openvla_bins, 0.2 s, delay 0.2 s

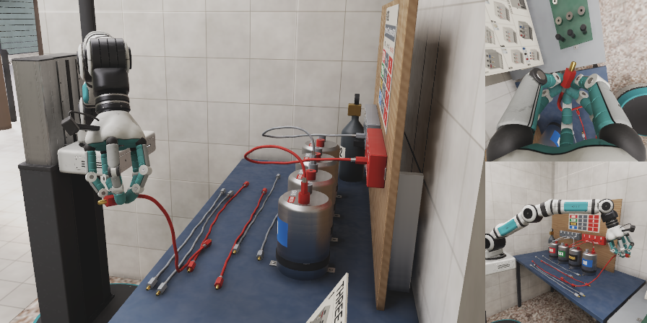R -210 62 816, 13 99 -11, -9 12 99, 12, tips 0 -19 146, 14 3 144, 3 7 140, -6 13 144, -13 -7 144. Base. Camera 635, 0 -96 -29

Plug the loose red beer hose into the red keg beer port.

132 128 127 128 128 128 0 128 125 130 132 127 130 130 130 130 126 130 130 125 127 130 128 128 128
